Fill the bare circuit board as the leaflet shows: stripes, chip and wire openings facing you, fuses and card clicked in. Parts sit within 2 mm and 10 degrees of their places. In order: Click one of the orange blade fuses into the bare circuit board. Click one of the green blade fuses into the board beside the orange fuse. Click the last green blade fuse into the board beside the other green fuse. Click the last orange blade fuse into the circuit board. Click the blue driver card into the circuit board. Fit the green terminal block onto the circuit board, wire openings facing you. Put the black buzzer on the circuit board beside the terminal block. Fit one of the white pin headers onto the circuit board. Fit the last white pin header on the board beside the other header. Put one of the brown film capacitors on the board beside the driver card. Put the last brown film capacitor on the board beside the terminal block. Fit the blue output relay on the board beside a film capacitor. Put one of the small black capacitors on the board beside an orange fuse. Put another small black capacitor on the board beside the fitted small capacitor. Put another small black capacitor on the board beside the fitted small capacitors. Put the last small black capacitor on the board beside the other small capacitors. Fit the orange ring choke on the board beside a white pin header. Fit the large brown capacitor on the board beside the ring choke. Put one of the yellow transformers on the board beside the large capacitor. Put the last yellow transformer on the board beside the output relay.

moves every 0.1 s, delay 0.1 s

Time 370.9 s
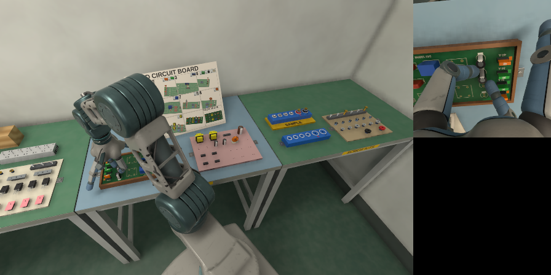C545 R412658366498600501418498558021t500480657i618500643m500520658r382500643e464556328 E463545

R511483504i503500497
R522483509r498500498
R534487513
R543493516
R547496517
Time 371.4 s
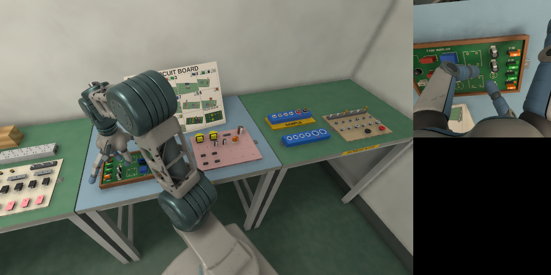C545 R421650370498600501418497557021t500480657i623500638m500520658r377500639e472554326 E463545

R549498518499500499500i501500500
R549499518
R549500518
R549500518500501499500
R549500518
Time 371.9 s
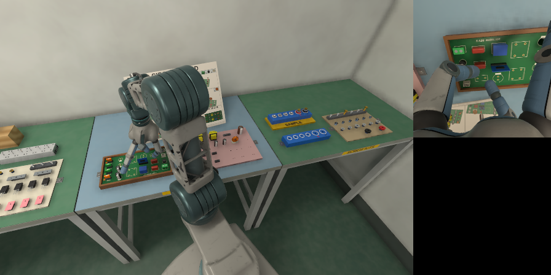C545 R447649379498600501418498557021t500480657i624500638m500520658r376500638e487551327 E463545

R548500518
R548500518500500499500
R549500518
R549500518
R548500518
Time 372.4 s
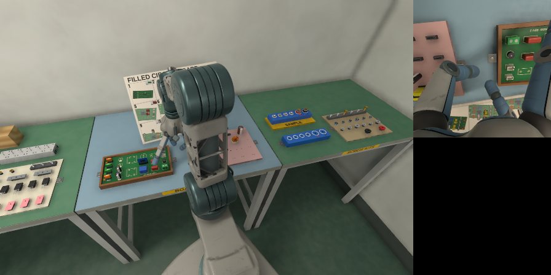C545 R473649389499600500418499558021t500480657i624500638m500520658r376500638e498551329 E463545

R548500518
R549500518
R547501517
R542503516500500499500
R534506513
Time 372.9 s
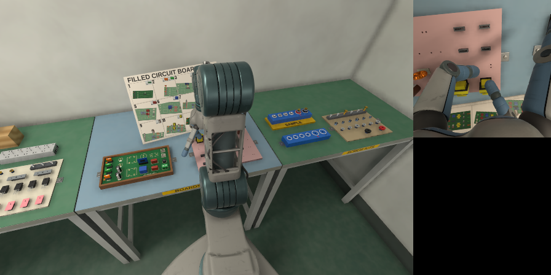C545 R498649398499600500418499558021t500480657i624500638m500520658r376500638e508551334 E463545

R524509509
R513511505
R505509502
R501506500
hold
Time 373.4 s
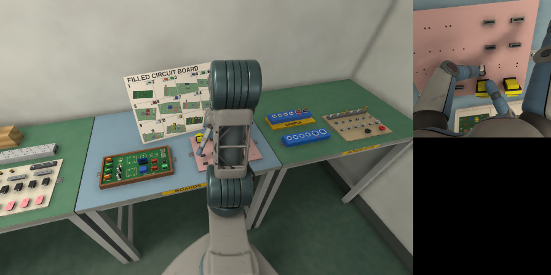C545 R510654402500600500418500558021t500480657i624500638m500520658r376500638e513553340 E463545

hold
R499500500
hold
R500501500
R500505500
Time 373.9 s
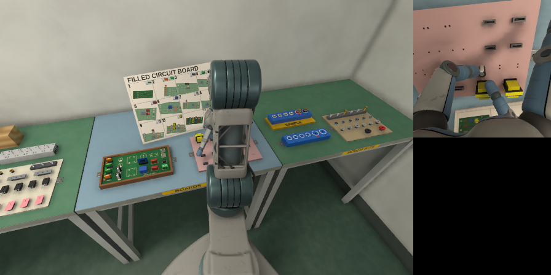C545 R510654403500600500418500558021t500480657i624500638m500520658r376500638e513553340 E463545

R500509500500501500500
R499511500
R499510500
R500507500
hold
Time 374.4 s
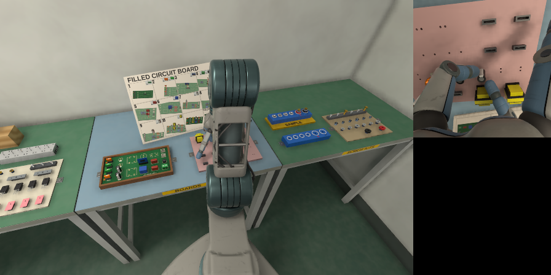C545 R509659402500600500419500559021t500480657i624500638m500520658r376500638e512553342 E463545

R500501500
Rt500505500m500494500
hold
Rt500505500m500494500
Rt500501500m500498499
Rt500503498i498500501m500494496r501500501
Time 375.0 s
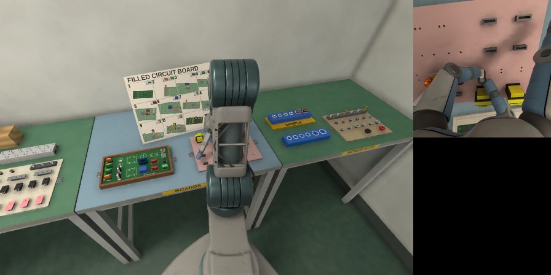C545 R509659403500600500419500559013t500484658i624500638m500516659r376500638e512554343 E463545

Rt500504498i495500504m500493496r504500504
R500499500t500505498i493500506m500492497r506500505
R500494500i493500505m500493497r506500505
R499488500i493500505r505500504
R495481499i493500505r506500505
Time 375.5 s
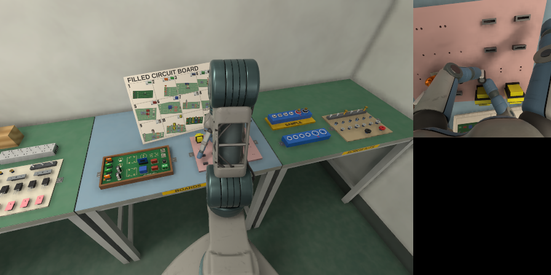C545 R509658402500600500419500559012t500485658i617500644m500516658r382500643e512553342 E463545

R488476496r506500505
R475476493
R464480489i495500503r500500499e489496486
R454486487e486497488
R450492486
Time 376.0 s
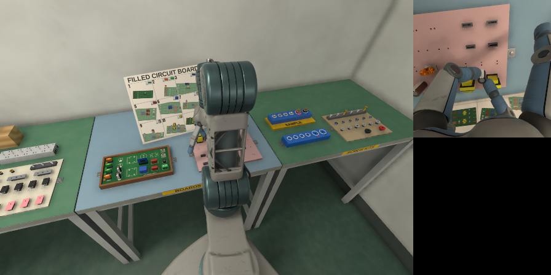C545 R497647399500600501419500559012t500485658i610500649m500515658r387500648e509551335 E463545

R448497485
R448499485
R448500485
R448500485
R448500485
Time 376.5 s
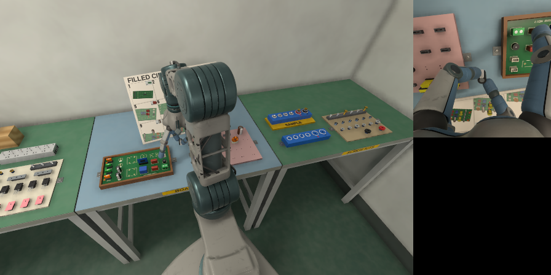C545 R470646391500600500419500559012t500485658i608500650m500515658r386500647e498551331 E463545

R448499485
R448500485
R448500485
R449500486
R449501486
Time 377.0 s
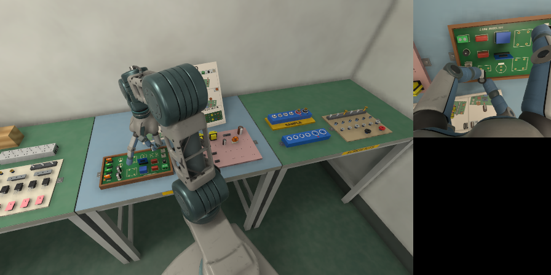C545 R442645383500600500419500559012t500485658i608500650m500515658r386500647e485552331 E463545

R448502485
R449504485
R454509486
R461513489
R473518493
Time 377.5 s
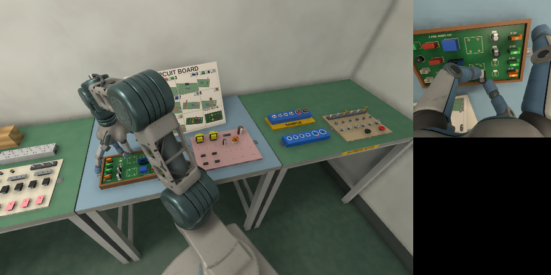C545 R416648375501600500419500559012t500485658i608500650m500515658r386500647e468556331 E463545

R486520496
R495516499
R499510500
hold
R501501500
